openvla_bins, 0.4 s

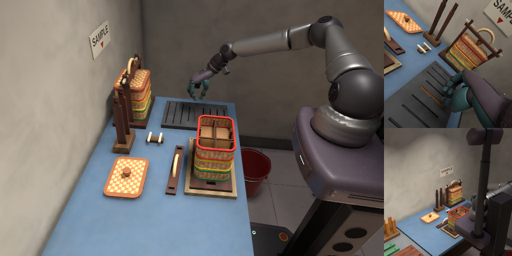R 27 -140 1133, -6 78 63, -99 2 -12, 12, tips 15 33 125, 24 60 126, 6 60 125, -10 40 66, -21 39 59. Base. Camera 717, 6 -77 -63

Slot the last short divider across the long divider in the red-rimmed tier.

125 152 152 126 140 138 32 128 128 128 128 128 128 128 128 128 128 128 128 128 128 128 128 128 128
